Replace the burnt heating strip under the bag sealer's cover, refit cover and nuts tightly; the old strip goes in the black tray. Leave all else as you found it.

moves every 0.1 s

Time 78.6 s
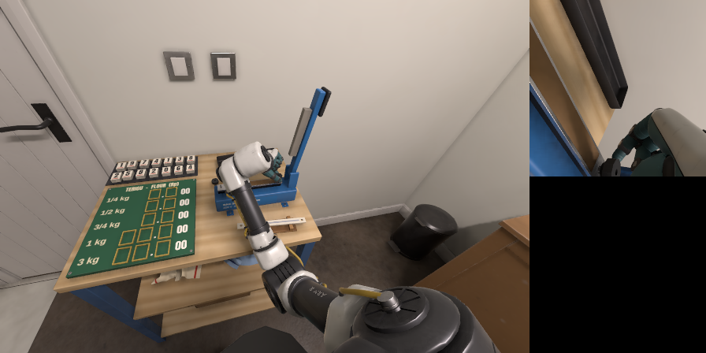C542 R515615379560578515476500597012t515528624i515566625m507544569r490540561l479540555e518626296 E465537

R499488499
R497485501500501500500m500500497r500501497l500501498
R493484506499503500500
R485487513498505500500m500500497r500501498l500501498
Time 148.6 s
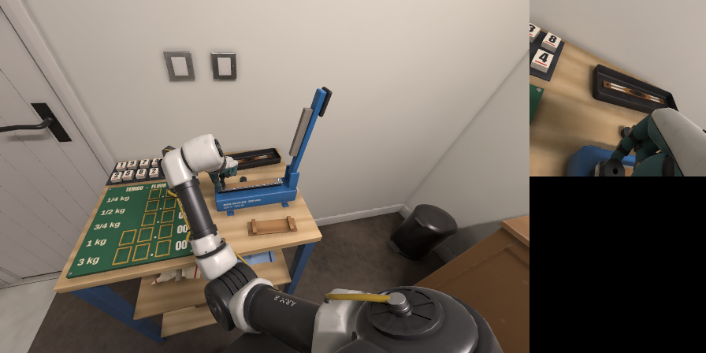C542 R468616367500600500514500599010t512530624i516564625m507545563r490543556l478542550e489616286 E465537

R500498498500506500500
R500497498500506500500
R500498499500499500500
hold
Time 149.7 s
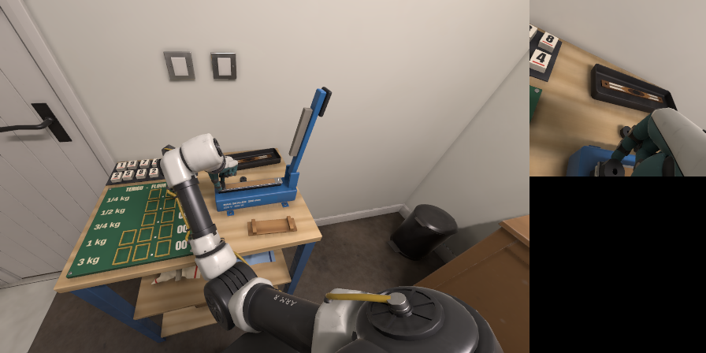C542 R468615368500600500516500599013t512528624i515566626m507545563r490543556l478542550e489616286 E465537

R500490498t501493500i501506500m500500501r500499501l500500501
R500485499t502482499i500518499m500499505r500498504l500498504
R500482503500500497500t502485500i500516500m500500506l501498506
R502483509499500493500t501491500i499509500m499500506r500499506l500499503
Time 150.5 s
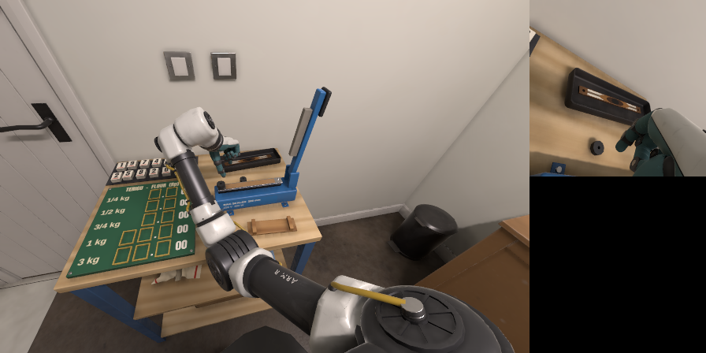C542 R472607381522597495516501599036t515512624i515581625m506544574r490541564l479539559e487605300 E465537

R514509537497499483500r500500502
R512517531498498484500l500500501
R509526524499498484500r500499501
R507532519499498484500
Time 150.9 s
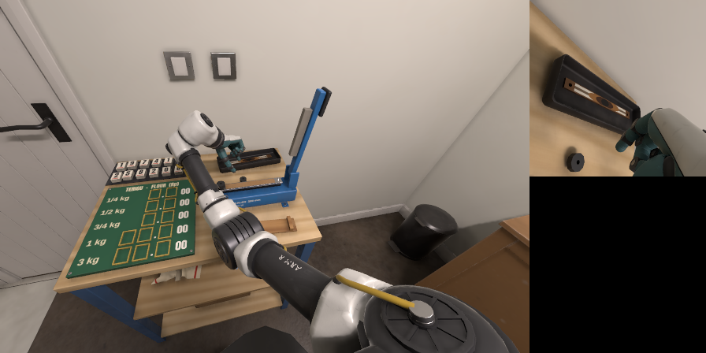C542 R478615393544590492514501599036t515512624i515581625m506543574r490540566l478539560e490599308 E465537

R503535512499498485500
R501534507500498486500
R500528502500498489500
R500520500500499492500
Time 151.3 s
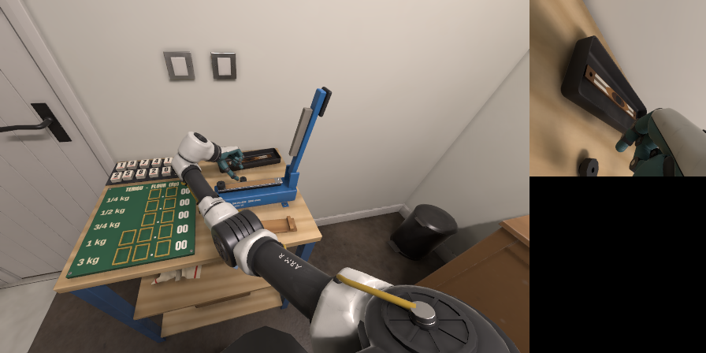C542 R479626396558581492512500599036t515512624i515581625m506543574r490540566l478539560e490598308 E465537

R500510499500499496500
hold
hold
hold
R502505499t500505500i500495500
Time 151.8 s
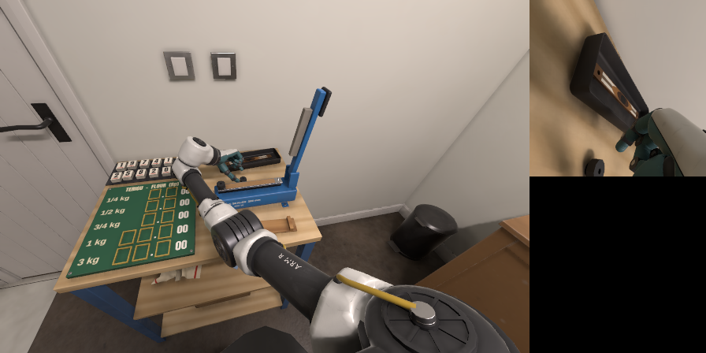C542 R479629396561579493512500599036t515512624i515581625m506543574r490540566l478539560e489598308 E465537

R505513501
R507517501t500505500i500495500
R507514501t500504500i500495500
R504507500t500504500i500495500
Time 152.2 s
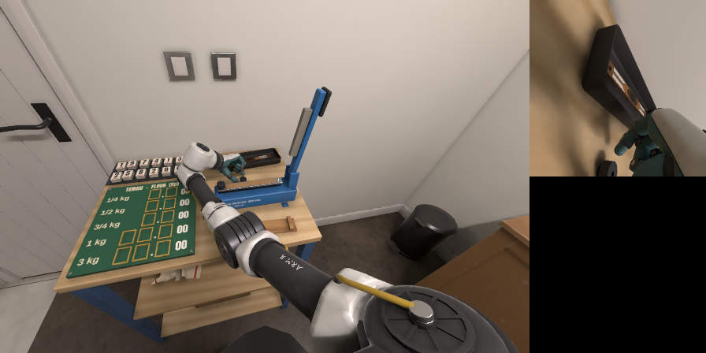C542 R481635397561579493512500599029t515516624i515576625m506543574r490540566l478539560e491600308 E465537

R502501499i500495500
R500498498t500503500i500495500
Rt500503500i500495500
Rt500503500i500495500
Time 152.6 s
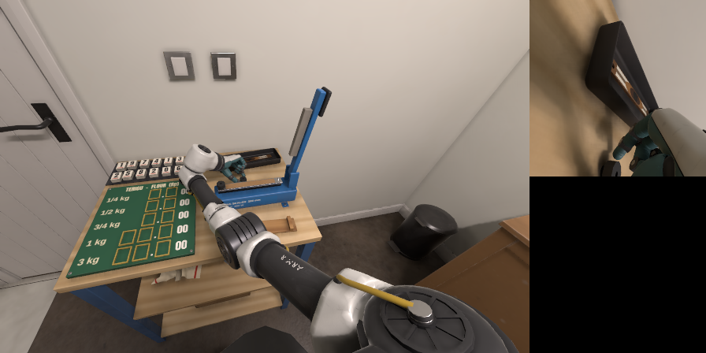C542 R482636397561579493512500599021t515521624i515570626m506543574r490540566l478539560e491600308 E465537

Rt500504501i500495500
Rt500503500i500495500
Rt499504500i500494500
Rt499505500i500494500
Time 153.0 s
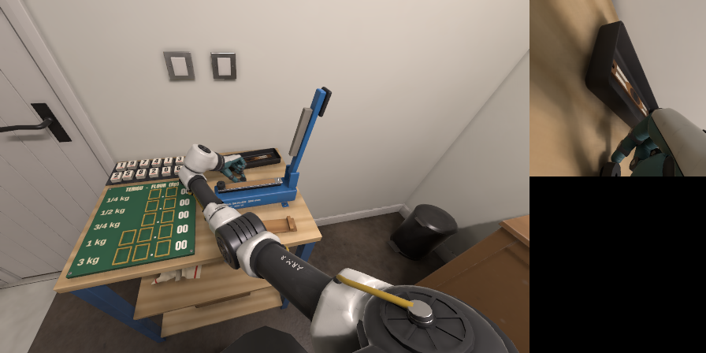C542 R482636397561579493512500599015t515524624i515565626m506543574r490540566l478539560e491600308 E465537

Rt500501500i500498499
Rt501506499i501494498m500500499r500500499l501501499
Rt502510498i502490497m500500497r500500497l501500497
Rt501511497
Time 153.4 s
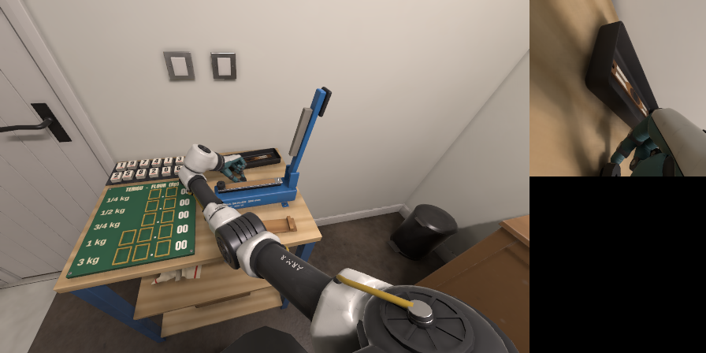C542 R482636397561579493512500599013t515525625i516562625m506544573r490540565l479539559e491600308 E465537

R500497499t501512497i501489497m500500497r500500497l501500497
R500494499t501513497i501489497m500500497r500500497l501501497
R501489498m500500497
R502483498500498500500i502488496m500500497r500500497l500500498
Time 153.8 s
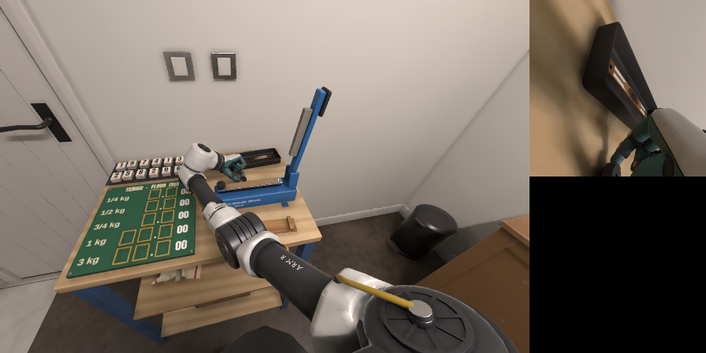C542 R482635397561579493512500599012t515526624i515562626m506544570r490540561l479540555e491600308 E465537

R506477497500496500500m500500497r500501497l500500498
R512470496500494500500m500500497l500500498
R521465493499492499500
R528463490499491499500m500500497r500501498l500501498
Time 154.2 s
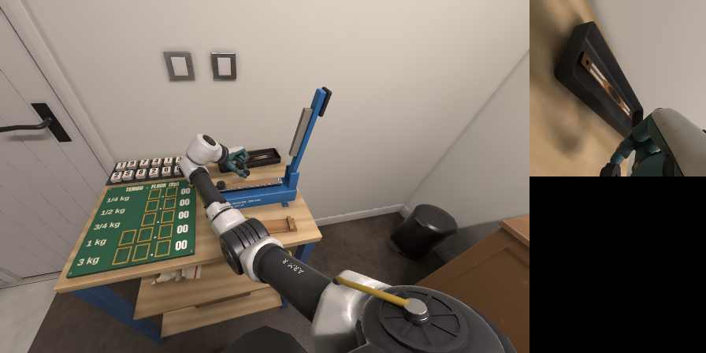C542 R486624396561579497504500600012t515526624i515562625m506544566r490541558l479540553e494605306 E465537

R534466485500490500500
R538469481500490500500
R540474477500489500500m500501498r499501499l500501499
R541480475500490499500
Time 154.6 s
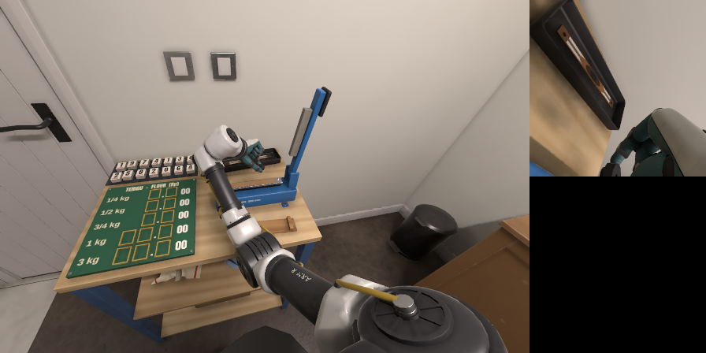C542 R501613390561579506490501599012t515526624i515562625m507544564r490541557l478541551e503614303 E465537

R536488475501491500500
R529493477501492500500
R521497480500494500500
R514499484500496499500
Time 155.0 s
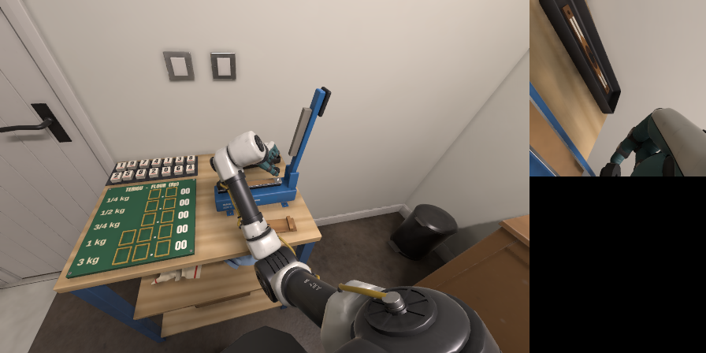C542 R512610383560579513479499598013t515526624i515562625m507545563r490542556l478541551e514622299 E465537

R508500489500498500500
R504499494500499500500
hold
hold
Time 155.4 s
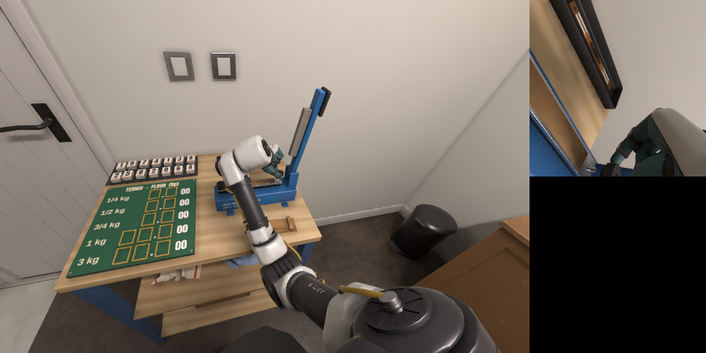C542 R515611380560579515476500597013t515526624i515562625m507545563r490542556l478541551e517624298 E465537

R499498499
hold
R498500499
R497502500
R497504500
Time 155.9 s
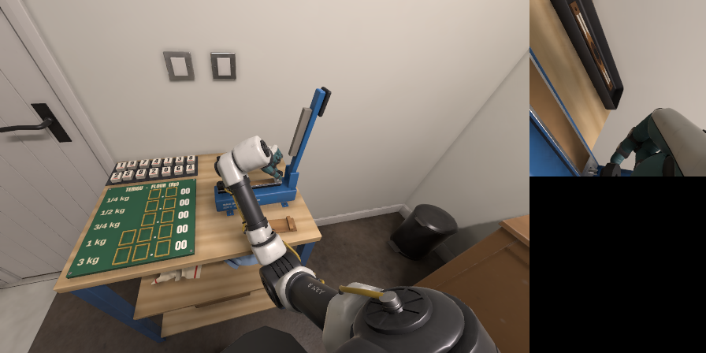C542 R515611380560579515476500597013t515526624i515562625m507545563r490542556l478541551e516624298 E465537

R498504500
R499504499
R500504499
R500504498
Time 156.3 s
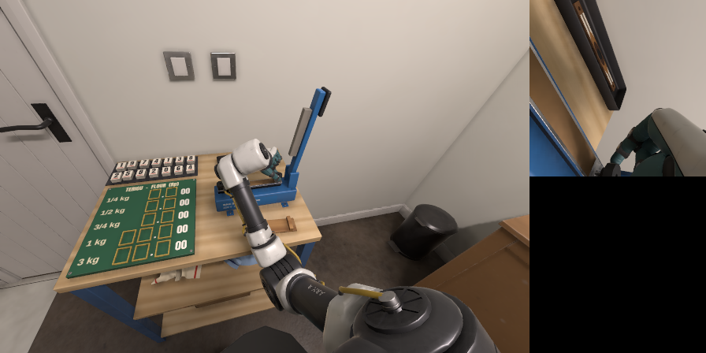C542 R514614380560579515476500597013t515526624i515562625m507545563r490542556l478541551e517625297 E465537

R500504499
hold
hold
hold
R500498499
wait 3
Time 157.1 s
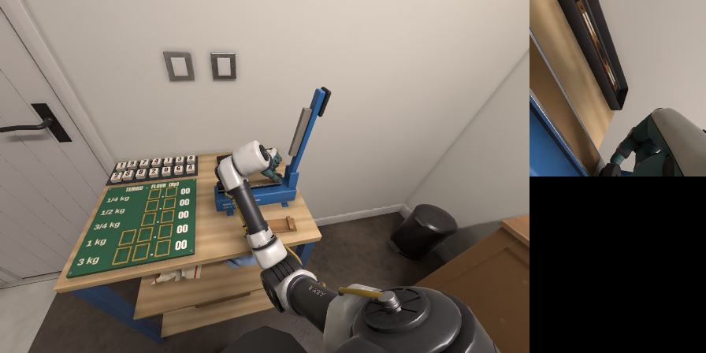C542 R514615380560579515476500597013t515525624i515561625m507545563r490542556l478541551e517625296 E465537

hold
Rt501509498i501493498r500501500
Rt500502500i500498500r500501500
Rt500498500i500502500r500499500
Rt500497500i500503500r500499500
Rt500496500i500504500
Ri500503500
Rt500499500i500504500m500500502r500500501l500499501
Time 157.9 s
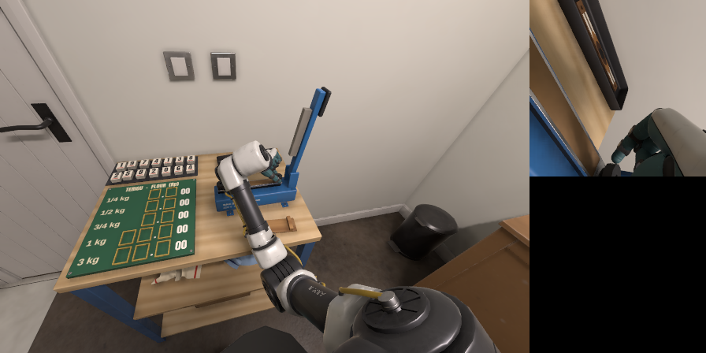C542 R514615380560579515476500597019t515521625i515565626m507545563r490542556l478541551e517625296 E465537

Rt500502500i500503500m500499506r500498503l500499503
R498498497t500503500m500498507r500499506l501498506
R492498495m500499507r500499504
R488498490500499500500i500501500m500500505r500500503
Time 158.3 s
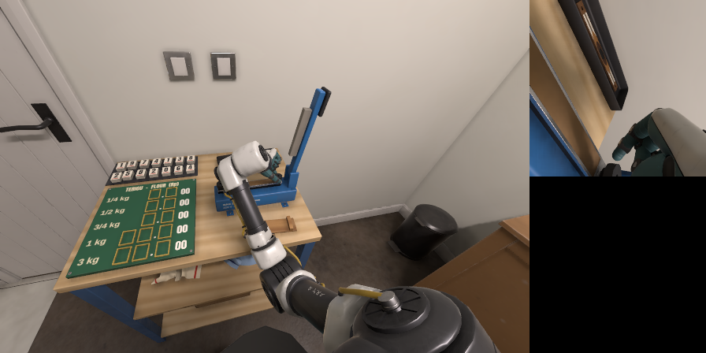C542 R513615379560579515476500597018t515523625i515569626m507543570r490540561l479539556e516625295 E465537

R491498484m500501504r500500502l500500502
R500498483m500500502r500500502l500500502
R511499493m500500502r500500502
R520499504r500500502l500500502
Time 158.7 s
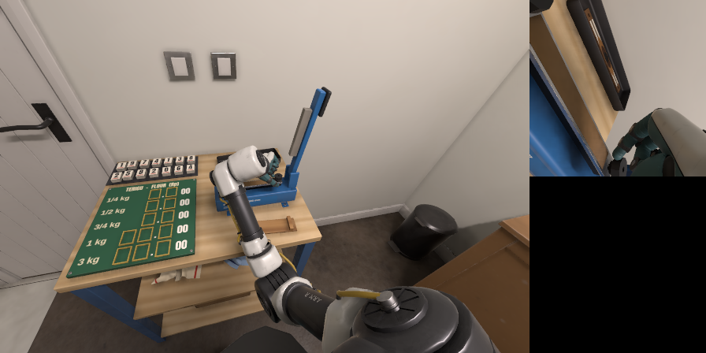C542 R512615375559579515475500597019t515523625i515570626m507543573r490540563l478539558e515627292 E465537

R526499505r500500502
R526499505r500500502
R513499516i499492499
R496497524i500493499l501500500
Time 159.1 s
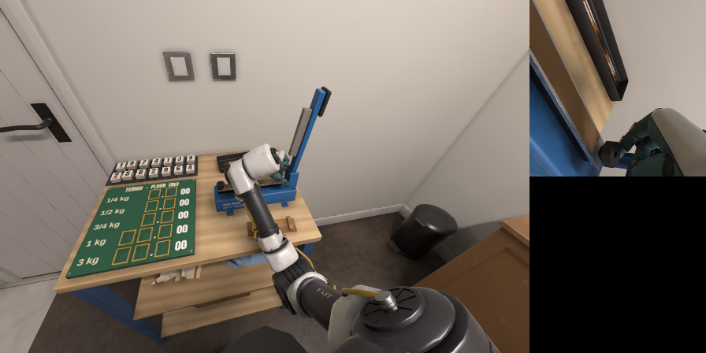C542 R520615379559579515475500597019t515523625i515570626m507543574r490540566l478539559e524627296 E465537

R483497515i500498500
R477499499i500501500
R474499494
R476498492t504506499
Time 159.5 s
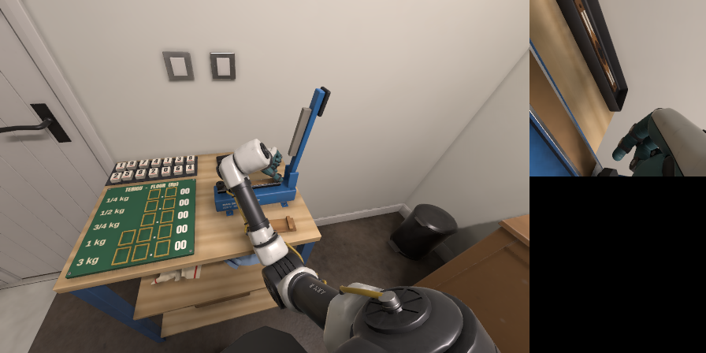C542 R513615382560579515475500597025t511516625i515569625m507543574r490540566l479539559e516625297 E465537

R488498480t505510499
R503499473t503510498
R516498483t501502500
R522497498t499499500
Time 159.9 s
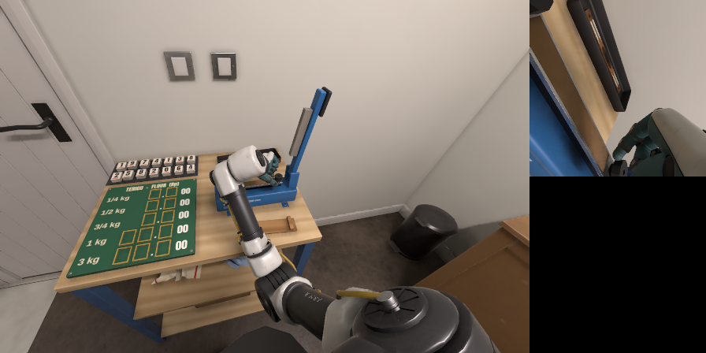C542 R513615375559579516475500597016t516527624i515571625m507543574r490540566l479539559e515627292 E465537

R526498504
R525499505
R513499516i500492499
R496498524i500493499
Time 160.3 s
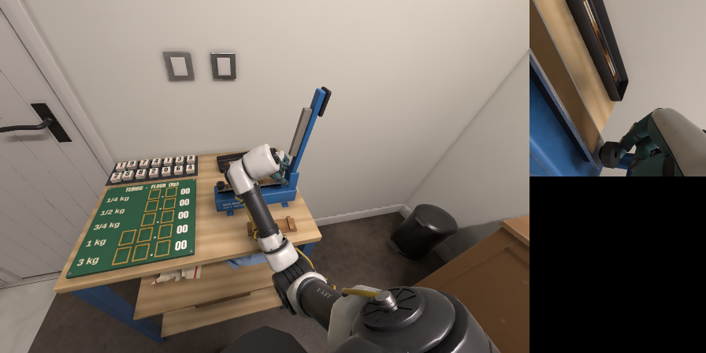C542 R520615379559579515475500597018t515525624i515570625m507543574r490540566l479539559e524627296 E465537

R483497515i500498500
R477498499i500501500
R474498494
R476498492t504506500
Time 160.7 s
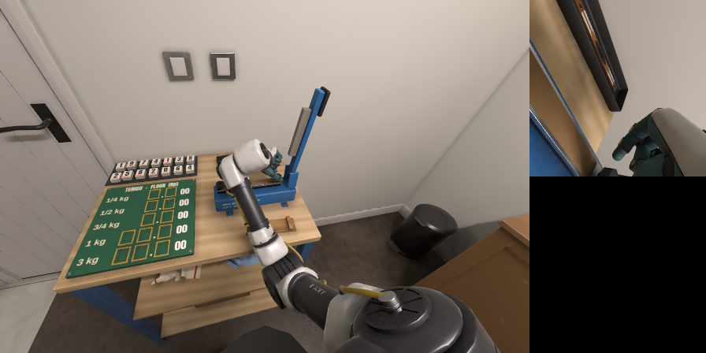C542 R514615382560579515475500597024t511518625i515569625m507543574r490540566l479539559e516625297 E465537

R488498481t505510499
R503499473t504509499
R516498482t501502500
R522497498t499499500
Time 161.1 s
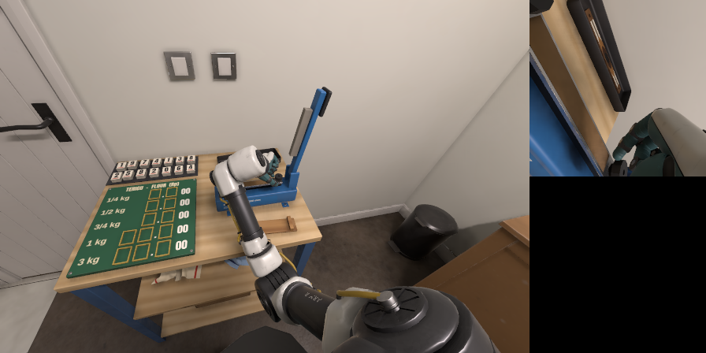C542 R513615375559579516475500597016t517526624i515571625m507543574r490540566l479539559e515627292 E465537

R525498504
R525499505i499495500
R513499516i499492499
R497497524t500499500i500493499
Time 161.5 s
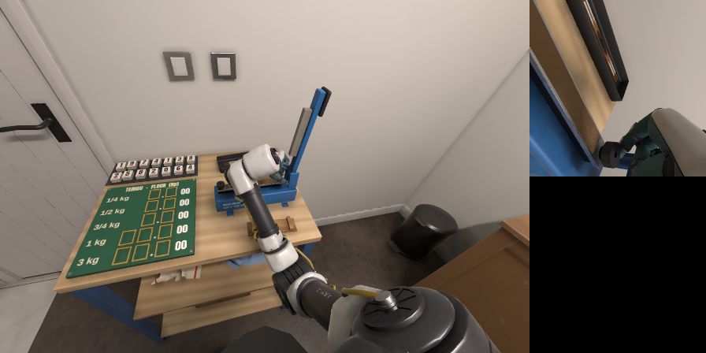C542 R520615379559579515475500597017t515525624i515570625m507543574r490540566l479539559e524627296 E465537

R483497515i500499500
R477499499
R474499494
R476498492t504506500
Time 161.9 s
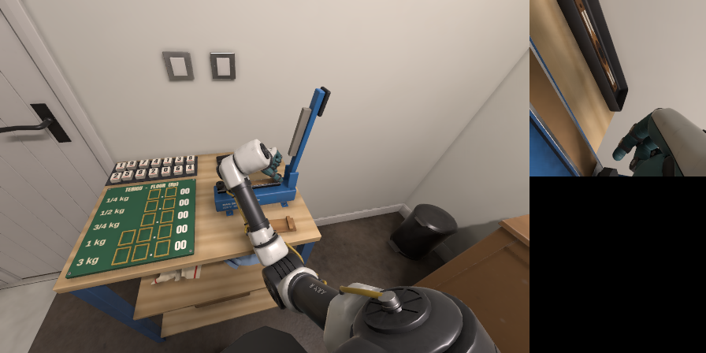C542 R514615382560579515475500597024t512517625i515569625m507543574r490540566l479539559e516625297 E465537

R487498481t504510500
R503499473t503509499
R516498482t500502500
R523497498t499499500
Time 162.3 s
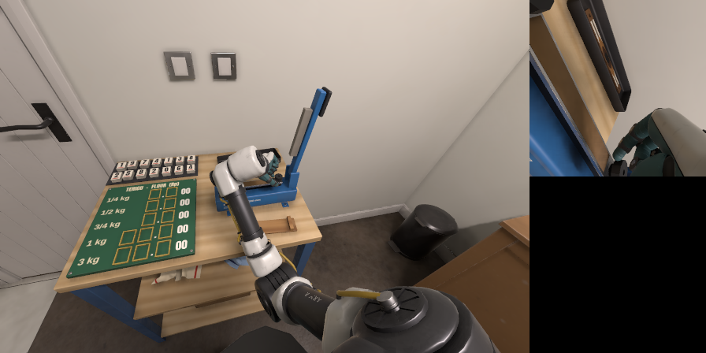C542 R512615375560579515475500597015t516526624i515569625m507543574r490540566l479539559e515627292 E465537

R526498504
R525499505
R512499516t500499500i500492499
R496497524i500493499
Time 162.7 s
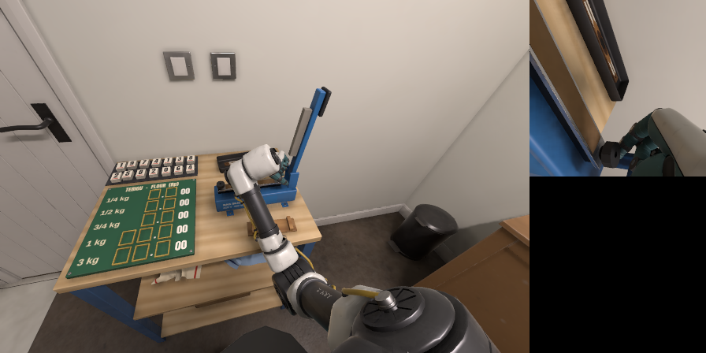C542 R520615378559579515475500597018t515525625i515571626m507543574r490540566l479539559e525627296 E465537

R484497515i500499500
R478499500
R474499494
R475498492t504505499i500501500
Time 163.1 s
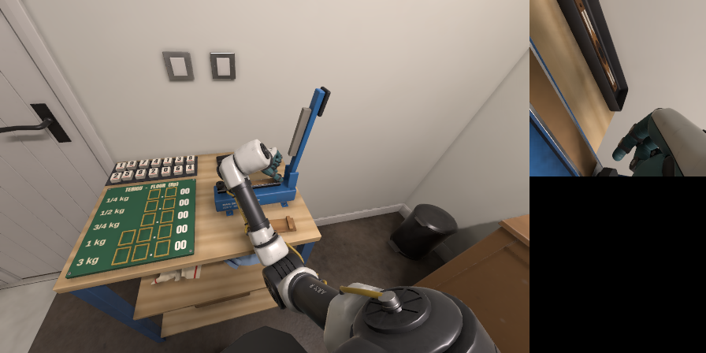C542 R515615382560579515475500597024t511518625i515569625m507543574r490540566l479539559e517625297 E465537

R487498480t505510499
R503499473t504509499
R516498482t501502500
R522497498t499499500
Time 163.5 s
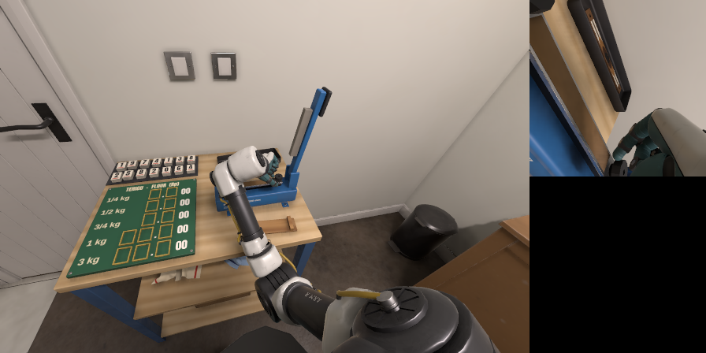C542 R512615375560579515475500597016t516526624i515570625m507543574r490540566l479539559e516627292 E465537

R526498504
R525499505i499495499
R513499516i500492499
R497497525i500493499
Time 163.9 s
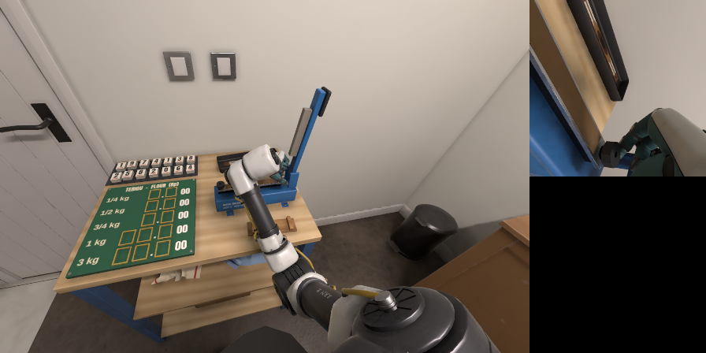C542 R520615379559579515475500597018t515524624i515570625m507543574r490540566l479539559e524627296 E465537

R483497515i500498500
R477498499i500501500
R474498493
R476498492t505506500
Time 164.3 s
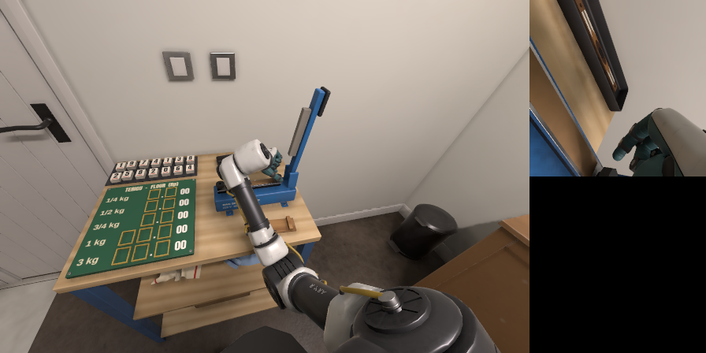C542 R514615382560579515475500597024t511518625i515569625m507543574r490540566l479539559e517625297 E465537

R487498481t505509499
R502499473t504509499
R516499483t500502500
R520498498t499499500
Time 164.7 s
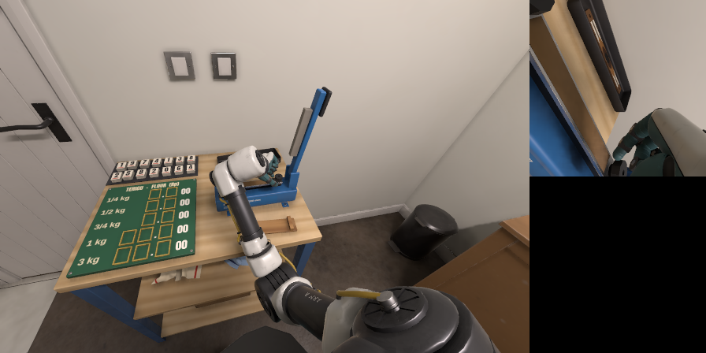C542 R513615375559579516475500597016t517526624i515570625m507543574r490540566l479539559e515627292 E465537

R514498504
R508498501i499496500
Ri500494499
Ri500493499
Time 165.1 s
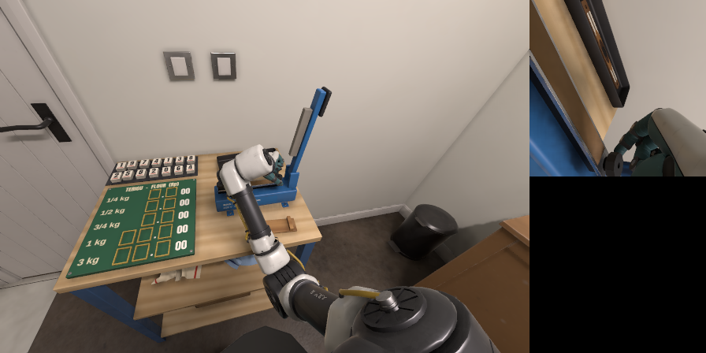C542 R516615377559579516475500597020t515524624i515575626m507543574r490540566l479539559e519627293 E465537

Ri500491499
R504499498i500490499
R514499497i501489499
R518498502i501488498
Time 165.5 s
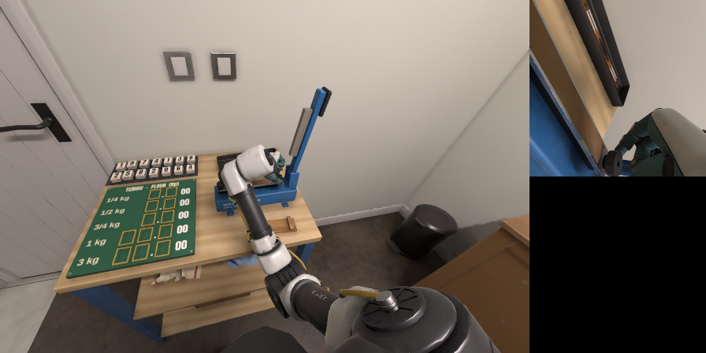C542 R518615377559579516475500597020t515524624i514575626m507543574r490540566l479539559e522627294 E465537

R510498517i501487498
R495498525i501490498
R483498514i500500501
R477499498i500505501
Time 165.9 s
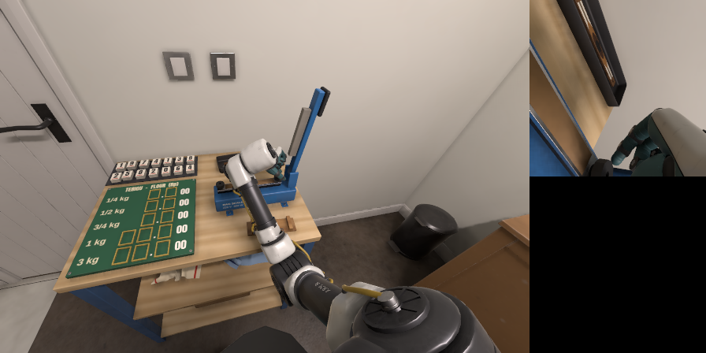C542 R517615384560579515476500597017t513522624i515563624m507543574r490540566l479539559e521625299 E465537

R473498493i500506501
R476497491t504506500
R488498479t505510499i500503500
R505499473
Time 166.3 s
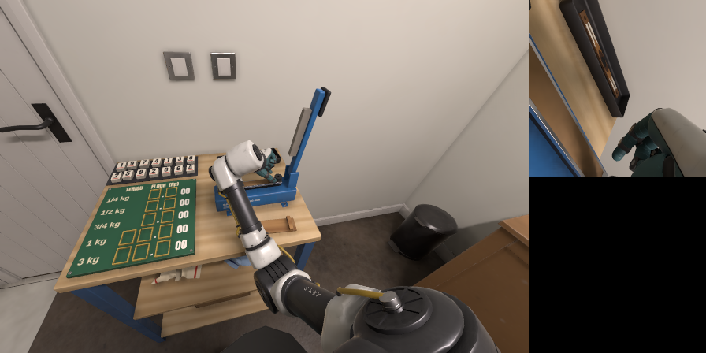C542 R510615379560579515475500597018t515523624i516569625m507543574r490540566l479539559e513625294 E465537

R517499485t500501500
R523497500
R526498504i499499500
R524499506i499495500
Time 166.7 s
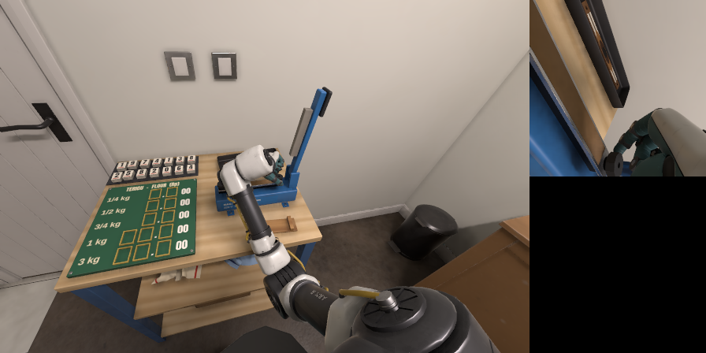C542 R517615377559579516475500597020t515524624i515576626m507543574r490540566l479539559e521627294 E465537

R511499517i499492499
R495497524i500494499
R482497513i500499500
R476499499
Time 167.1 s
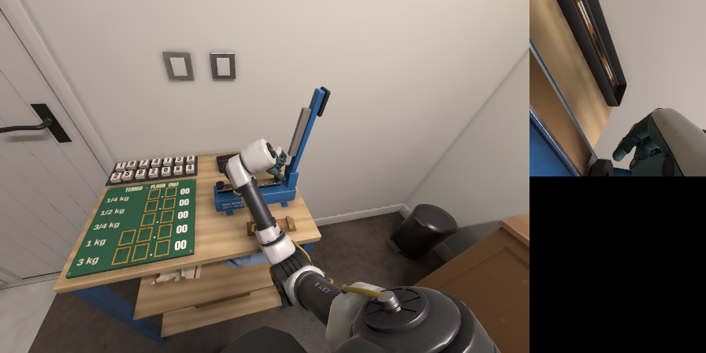C542 R518615383560579515476500597017t515524625i515568625m507543574r490540566l479539559e521625299 E465537

R473498494
R477498491t505506499
R489498479t505510499
R505499473t503508499
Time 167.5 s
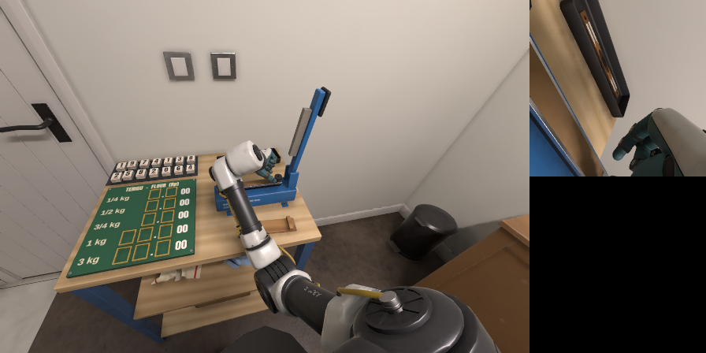C542 R510615381560579515475500597020t515522625i515570625m507543574r490540566l479539559e513625295 E465537

R517498484t500501500
R523498499
R526498504t499498500
R524499506
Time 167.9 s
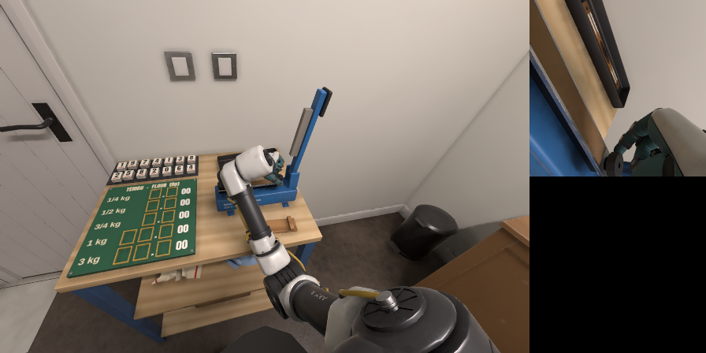C542 R517615377559579516475500597020t516525624i515576626m507543574r490540566l479539559e522628294 E465537

R511498518i500492499
R495498524i500494499
R483498513i500499499
R477499498i500501500
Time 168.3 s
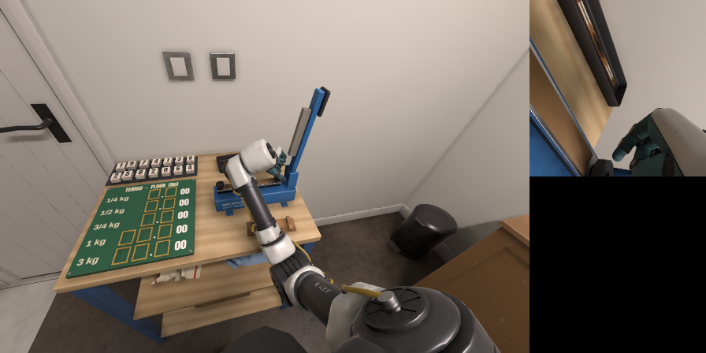C542 R517616383560579515476500597019t513522624i515568625m507543574r490540566l479539559e521625298 E465537

R473498494
R476497491t504506500
R489498479t505510499
R505499473
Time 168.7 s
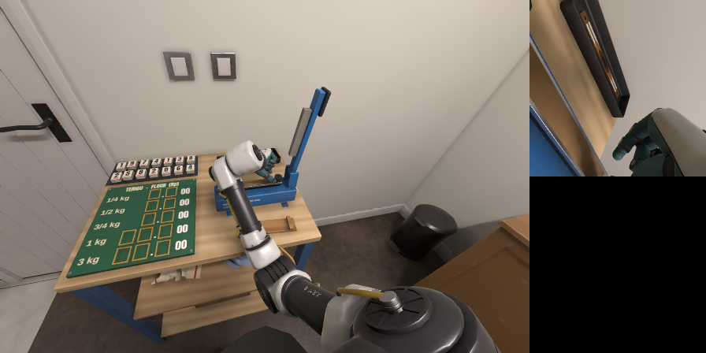C542 R510615380560579515475500597018t515523624i515570625m507543574r490540566l479539559e513625294 E465537

R517499484t500501500
R523497499
R526498504
R524499506t499499500i499494499
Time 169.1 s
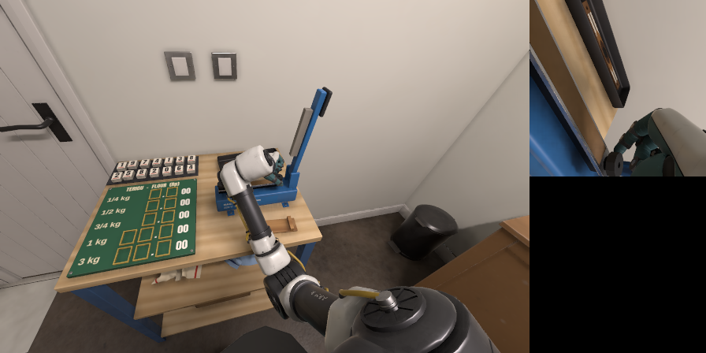C542 R516615377559579516475500597020t516525624i515576626m507543574r490540566l479539559e522628294 E465537

R511499518i500492499
R495497524i500494499
R483497513i500499500
R477498498i500501500
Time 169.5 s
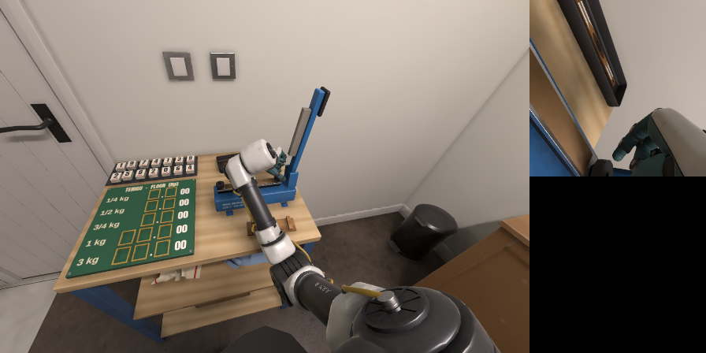C542 R517616383560579515476500597019t513522624i515568625m507543574r490540566l479539559e521625298 E465537

R473498494
R476498491t505506500
R488498479t505510499
R505499473t503508499
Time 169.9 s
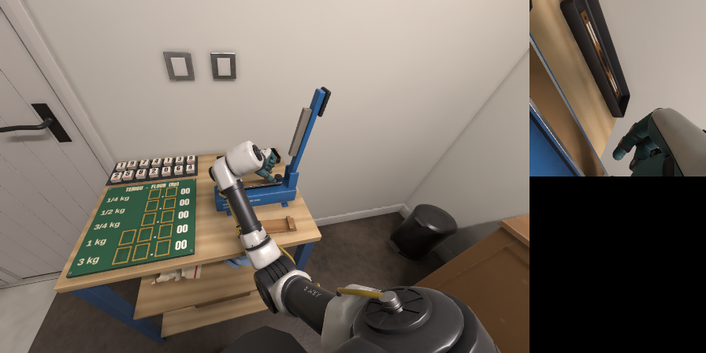C542 R510616379560579515475500597019t515523625i515570625m507543574r490540566l479539559e513625294 E465537

R517499484t500502500
R523498499t499499500
R526498504
R524498506i499495500
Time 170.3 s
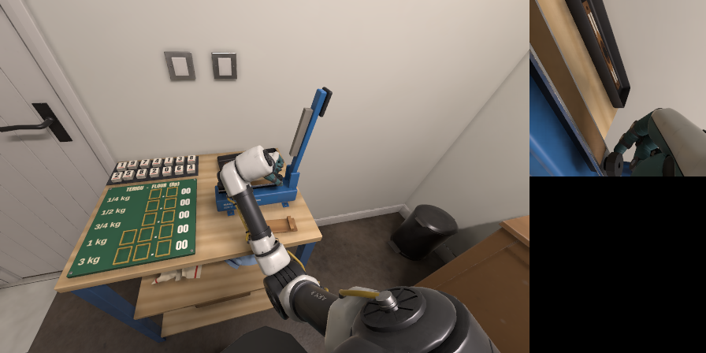C542 R517616377559579516475500597020t515525624i515576626m507543574r490540566l479539559e521628294 E465537

R511498518i500492500
R495498524i500494500
R483498513i500499500
R477499498
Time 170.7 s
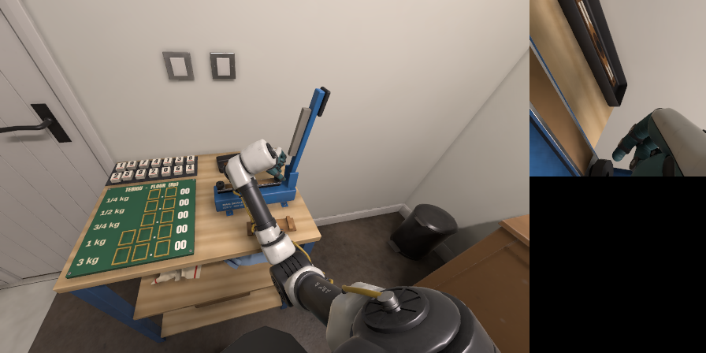C542 R517616383560579515476500597019t513522624i515568626m507543574r490540566l479539559e521625298 E465537

R473498494
R476497491t504506500
R489498479t505510500
R505499473t503508499
